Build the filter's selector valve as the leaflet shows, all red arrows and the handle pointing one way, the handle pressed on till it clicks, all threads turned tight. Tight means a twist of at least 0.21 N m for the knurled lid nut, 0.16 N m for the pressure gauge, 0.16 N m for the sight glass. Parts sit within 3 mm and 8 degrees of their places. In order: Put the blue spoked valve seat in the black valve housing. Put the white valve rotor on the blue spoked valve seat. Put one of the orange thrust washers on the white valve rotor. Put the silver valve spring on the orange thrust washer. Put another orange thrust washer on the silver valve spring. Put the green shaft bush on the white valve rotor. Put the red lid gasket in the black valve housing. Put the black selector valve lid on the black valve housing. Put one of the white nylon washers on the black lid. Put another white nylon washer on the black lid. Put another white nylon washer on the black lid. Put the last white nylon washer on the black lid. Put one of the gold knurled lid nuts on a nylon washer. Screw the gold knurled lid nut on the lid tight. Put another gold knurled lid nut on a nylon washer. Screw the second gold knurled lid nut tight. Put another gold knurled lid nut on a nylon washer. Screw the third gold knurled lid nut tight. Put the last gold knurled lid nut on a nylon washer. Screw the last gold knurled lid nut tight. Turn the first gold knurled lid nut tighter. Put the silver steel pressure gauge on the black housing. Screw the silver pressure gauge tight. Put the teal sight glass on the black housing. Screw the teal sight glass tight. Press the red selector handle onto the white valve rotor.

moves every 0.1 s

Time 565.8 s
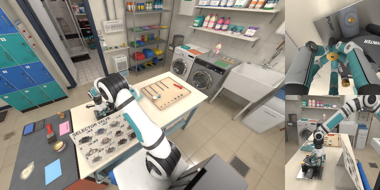C545 R408691382499600500564500576020t500482645i515490645m514512645r494518644l482499645e469567327 E467544

hold
R501497499500502500500t500513492i482517486m480485485r504474485l526496485
R501498498500517500500
R500498498500534500500t500515491i481518484m480483483r506474484l528498483
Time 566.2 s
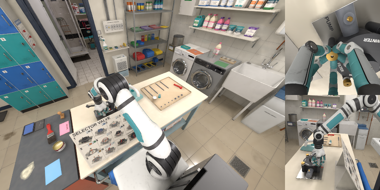C545 R408691382500600501572500569020t500482645i515492645m512513645r492517645l482496646e469567327 E467544

R500498498500542501500
R500498498500543501500i480518484r506473483
R500498498500543500500
R500498499500541500500i481519484m480483483r505472483l528498483
